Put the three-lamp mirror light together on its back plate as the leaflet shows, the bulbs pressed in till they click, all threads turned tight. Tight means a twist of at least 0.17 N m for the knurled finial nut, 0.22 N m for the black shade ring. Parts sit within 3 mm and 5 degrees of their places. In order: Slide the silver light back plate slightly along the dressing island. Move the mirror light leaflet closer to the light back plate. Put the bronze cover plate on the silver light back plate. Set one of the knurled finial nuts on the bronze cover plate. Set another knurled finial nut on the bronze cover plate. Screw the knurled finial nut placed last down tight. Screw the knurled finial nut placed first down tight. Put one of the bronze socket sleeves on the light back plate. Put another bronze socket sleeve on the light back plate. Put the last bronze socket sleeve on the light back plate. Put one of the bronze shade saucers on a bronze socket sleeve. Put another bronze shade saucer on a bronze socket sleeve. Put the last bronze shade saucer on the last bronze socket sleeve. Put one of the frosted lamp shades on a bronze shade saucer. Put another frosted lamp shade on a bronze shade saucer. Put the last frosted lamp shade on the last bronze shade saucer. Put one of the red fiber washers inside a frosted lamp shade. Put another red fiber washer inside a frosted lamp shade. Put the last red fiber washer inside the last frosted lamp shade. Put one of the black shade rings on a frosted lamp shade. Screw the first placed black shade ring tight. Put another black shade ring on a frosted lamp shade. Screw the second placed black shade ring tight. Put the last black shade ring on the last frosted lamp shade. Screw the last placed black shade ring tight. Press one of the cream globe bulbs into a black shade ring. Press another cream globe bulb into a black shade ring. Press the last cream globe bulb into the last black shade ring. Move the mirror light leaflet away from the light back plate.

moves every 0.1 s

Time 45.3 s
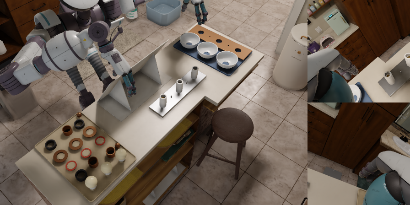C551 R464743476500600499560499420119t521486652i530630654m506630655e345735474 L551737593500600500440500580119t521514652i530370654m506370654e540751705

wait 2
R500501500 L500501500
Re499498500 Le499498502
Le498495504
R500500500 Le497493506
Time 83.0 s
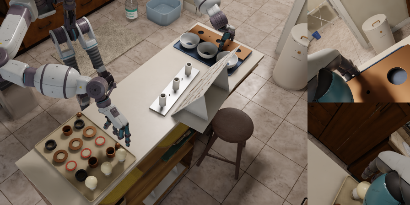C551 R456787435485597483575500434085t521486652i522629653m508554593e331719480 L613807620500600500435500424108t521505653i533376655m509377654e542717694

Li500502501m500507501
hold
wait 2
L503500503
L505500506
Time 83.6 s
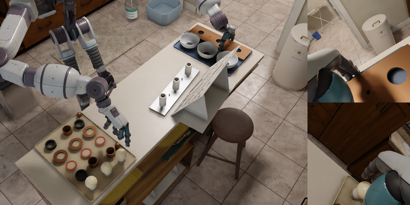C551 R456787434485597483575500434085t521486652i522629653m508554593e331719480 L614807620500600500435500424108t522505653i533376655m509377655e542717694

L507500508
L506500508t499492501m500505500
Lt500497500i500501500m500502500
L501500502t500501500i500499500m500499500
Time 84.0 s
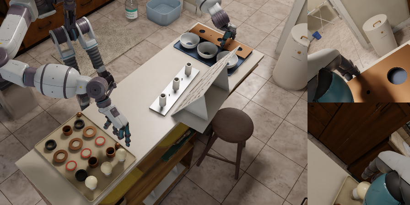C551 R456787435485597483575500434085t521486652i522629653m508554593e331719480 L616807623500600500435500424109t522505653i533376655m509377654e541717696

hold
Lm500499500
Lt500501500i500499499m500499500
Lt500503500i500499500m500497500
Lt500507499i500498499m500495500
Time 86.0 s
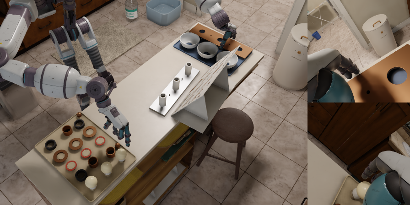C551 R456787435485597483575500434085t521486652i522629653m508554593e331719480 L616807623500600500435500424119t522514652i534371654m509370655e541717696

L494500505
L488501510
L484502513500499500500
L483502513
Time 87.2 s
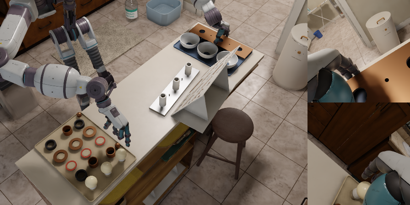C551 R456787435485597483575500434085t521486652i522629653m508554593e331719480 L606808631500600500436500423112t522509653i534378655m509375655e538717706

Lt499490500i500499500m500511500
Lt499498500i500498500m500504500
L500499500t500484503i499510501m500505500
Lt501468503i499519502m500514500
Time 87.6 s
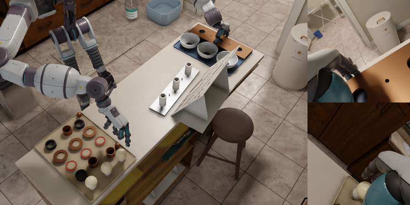C551 R456787435485597483575500434085t521486652i522629653m508554593e331719480 L606808630500600500436500423107t522506653i534379654m509378654e538717706

Lt502455501i499523501m500520499
Li499522502
Lt502455499i499523501m500521499
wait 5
L500489500
L500479500
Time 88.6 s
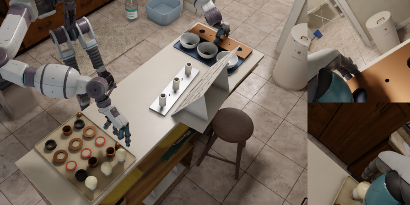C551 R456787435485597483575500434085t521486652i522629653m508554593e331719480 L606807631500600500436500423105t522505653i534380654m509379654e538717706

L500470500
L499468500
L499469499
L499476500
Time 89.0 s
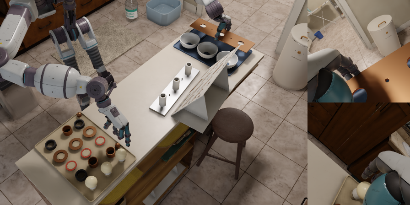C551 R456787435485597483575500434085t521486652i522629653m508554593e331719480 L607796631500600500436500423105t522505653i534379654m509379654e537715709

L500486500
hold
hold
hold
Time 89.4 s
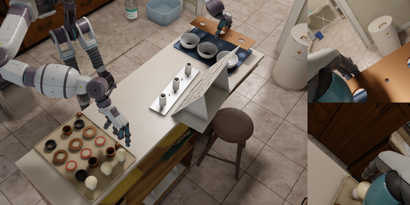C551 R456787435485597483575500434085t521486652i522629653m508554593e331719480 L607792630500600500436500423105t522505653i534379654m509379654e537714709

hold
hold
hold
hold
hold
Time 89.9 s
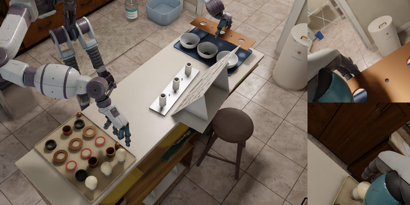C551 R456787435485597483575500434085t521486652i522629653m508554593e331719480 L607792630500600500436500423105t522505653i534379654m509379654e537714709

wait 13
Lt502456500i498524502m499521499
hold
hold
hold
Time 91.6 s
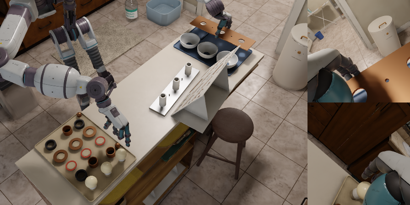C551 R456787435485597483575500434085t521486652i522629653m508554593e331719480 L607792630500600500436500423105t522505653i533380654m509379654e537714709

hold
hold
hold
hold
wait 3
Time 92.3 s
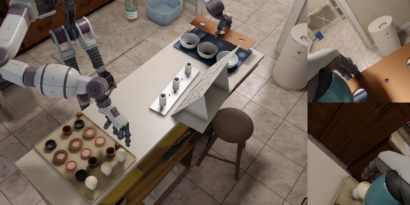C551 R456787435485597483575500434085t521486652i522629653m508554593e331719480 L607792630500600500436500423105t522505653i533380654m509379654e537714709

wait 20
Lt501456500
hold
hold
hold
hold
hold
hold
hold
hold
L490490498500503500500
L479483496500506500500
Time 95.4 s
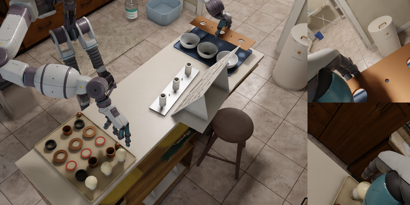C551 R456787434485597483575500434085t521486652i522629653m508554593e331719480 L605791630500600500435500424105t522505653i533380654m509379654e536714710

L463482492500510500500
L450488489500514500500
L444491488500517500500
L443492486500517501500
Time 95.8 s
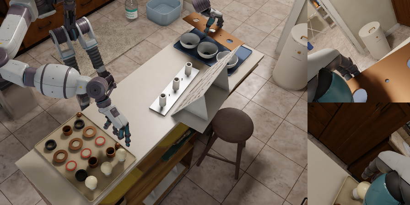C551 R456787435485597483575500434085t521486652i522629653m508554593e331719480 L587785626501600500422501437105t522505653i533380654m509379654e532713718

L445491481500517501500
L448491475500517501500
L453491468501516502500e507495490
L458491461501516502500
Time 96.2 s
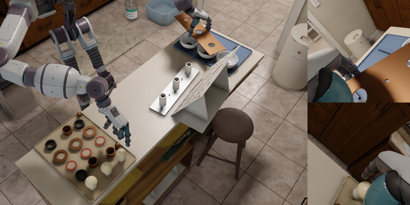C551 R456787435485597483575500434085t521486652i522629653m508554593e331719480 L566782618501600500410501457105t522505653i533380654m509379654e532713719

L462489455500518501500
L466490453500520501500
L472490452500520501500
L475489449500519501500
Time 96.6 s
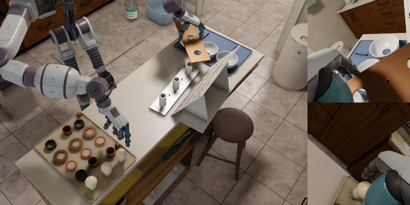C551 R456787434485597483575500434085t521486652i522629653m508554593e331719480 L552778599500600501401500483105t522505653i533380654m509379654e537712708

L478489446499518501500e514495459
L480490444499518501500e513493458
L482490444499518501500e511494456
L482490444500517501500e511495457
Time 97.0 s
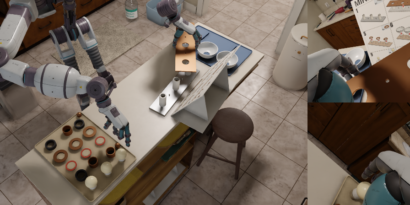C551 R456787435485597483575500434085t521486652i522629653m508554593e331719480 L544775579499600501400499506105t522505653i533380654m509379654e543710690

L482490444499517500500e509495457
L483490444499517500500e507495458
L483493446499518500500e504496459
L484496448499519500500e502498461
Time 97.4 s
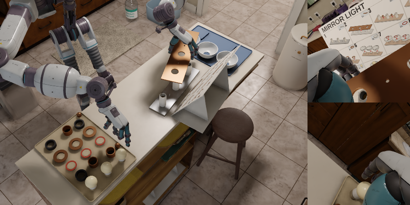C551 R456787434485597483575500434085t521486652i522629653m508554593e331719480 L535771554499600502406499533105t522505653i533380654m509379654e546707672

L485503453499519500500e502501469
L487508458499517501500e501503473
L489518463499511501500e500507471
L491525467e499511469
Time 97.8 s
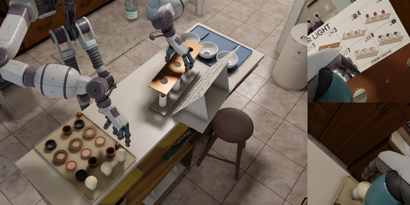C551 R456787434485597483575500434085t521486652i522629653m508554593e331719480 L529775536499600502416498554105t522505653i533380654m509379654e546708658

L493531479e499514477
L497527490e499512489
L500516498
hold
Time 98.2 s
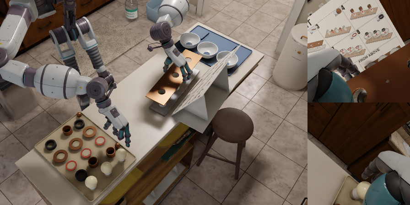C551 R456787434485597483575500434085t521486652i522629653m508554593e331719480 L527786529499600502416498554105t522505653i533380654m509379654e545713651

hold
hold
hold
hold
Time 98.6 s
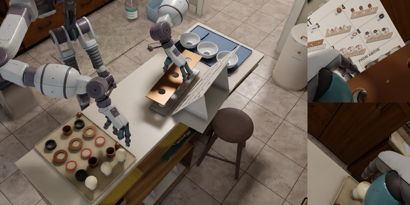C551 R456787435485597483575500434085t521486652i522629653m508554593e331719480 L528786530499600501416498554105t522505653i533380654m509379654e545713651

hold
hold
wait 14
Lt501457500i499524502m500521500
hold
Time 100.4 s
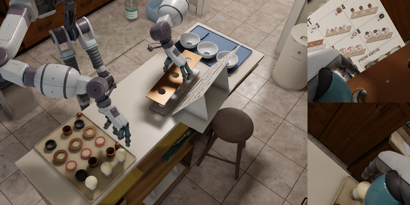C551 R456787435485597483575500434085t521486652i522629653m508554593e331719480 L528786530499600501416498554105t522505653i533380654m509379654e545713651

hold
hold
hold
hold
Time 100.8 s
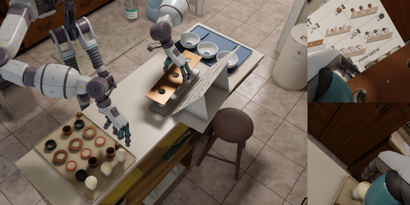C551 R456787435485597483575500434085t521486652i522629653m508554593e331719480 L528786530499600501416498554105t522505653i534380655m509379655e545713651

hold
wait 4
L502502498499500499500
L505505497
L505507497499500500500
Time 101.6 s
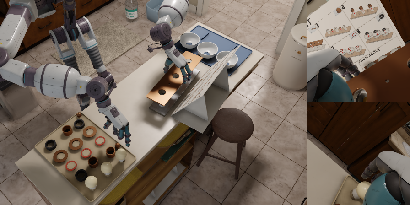C551 R456787435485597483575500434085t521486652i522629653m508554593e331719480 L528787529500600501416499554105t522506653i534380655m509379655e545714651

L503506498
L501503499499500500500
L500500500
hold
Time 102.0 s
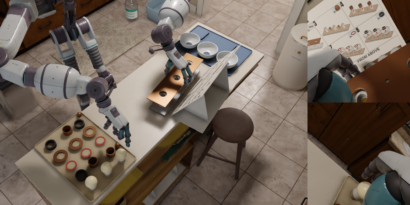C551 R456787434485597483575500434085t521486652i522629653m508554593e331719480 L529789528499600500416500554105t522506653i534380655m509379655e545715651

hold
hold
hold
hold
hold
hold
hold
hold
hold
hold
Lt502457500m499521499
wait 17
L500503500
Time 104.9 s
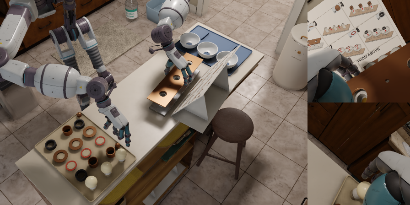C551 R456787435485597483575500434085t521486652i522629653m508554593e331719480 L529789528499600499416500554105t522506653i534380655m509379655e545715651

L500507500501500500500
L500512500
L500514500
L500518501e500506498
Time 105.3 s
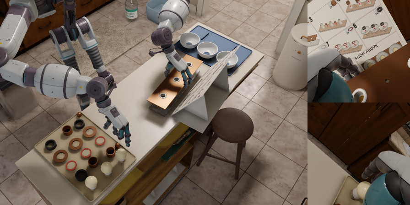C551 R456787434485597483575500434085t521486652i522629653m508554593e331719480 L529794528499600500416499554105t522506653i534380655m509379655e545717651

L500519501e499506496
L500519500e499507497
L500518500e499507497
L500517501
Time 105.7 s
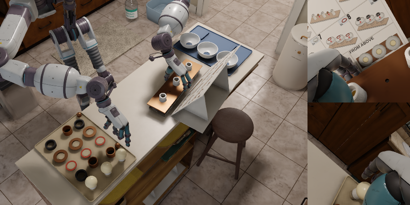C551 R456787434485597483575500434085t521486652i522629653m508554593e331719480 L529802528499600500416499554105t522506653i534380655m509379655e545720649

L500514501
L500511500
L500511500
L499507500
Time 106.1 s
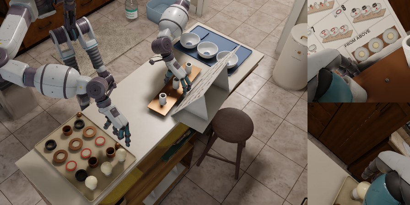C551 R456787434485597483575500434085t521486652i522629653m508554593e331719480 L529807528499600500416499554105t522506653i534380655m509379655e545723649

hold
L500499500
L500499500
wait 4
L500500500t501474502i499514501m500513500
Lt500496501i500502500m500502500
Lt500501500i500499500m500499500
hold
Lt500499500i500499500m500499500
